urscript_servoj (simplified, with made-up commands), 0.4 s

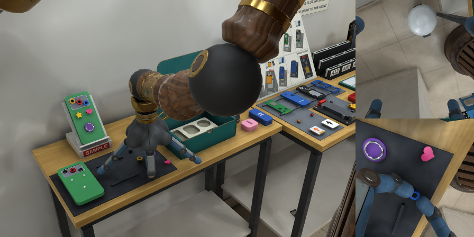R joints -77 43 122 92 142 69 12, 494 -182 863, 0 0 -100, -63 78 0, 14, tips 0 -16 163, 145 0 158, 0 17 163, -143 0 161. L joints 43 53 -80 84 52 -95 126, 730 242 1122, 0 0 -100, 0 -100 0, 195, tips 0 110 179, 110 0 179, 0 -110 179, -110 0 179. Torso joints 684. Camera 3 489 1552, 43 -73 -52, -86 -50 0
right: servoj([-1.3372, 0.7571, 2.1347, 1.5977, 2.4746, 1.2123, 0.2065])
right: rq_move(237)
right: set_thumb([0.000, -0.016, 0.163])
right: set_index([0.145, 0.000, 0.158])
right: set_middle([0.000, 0.017, 0.163])
right: set_ring([-0.143, 0.000, 0.161])
left: servoj([0.7526, 0.9300, -1.3966, 1.4746, 0.9116, -1.6508, 2.2076])
left: rq_move(0)
left: set_thumb([0.000, 0.110, 0.179])
left: set_index([0.110, 0.000, 0.179])
left: set_middle([0.000, -0.110, 0.179])
left: set_ring([-0.110, 0.000, 0.179])
set_torso([0.684])

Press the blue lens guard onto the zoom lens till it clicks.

right: servoj([-1.3366, 0.7575, 2.1337, 1.5974, 2.4743, 1.2122, 0.2070])
right: rq_move(255)
right: set_thumb([0.000, -0.013, 0.161])
right: set_index([0.142, 0.000, 0.161])
right: set_middle([0.000, 0.011, 0.160])
right: set_ring([-0.142, 0.000, 0.161])
left: servoj([0.7521, 0.9301, -1.3966, 1.4736, 0.9117, -1.6506, 2.2073])
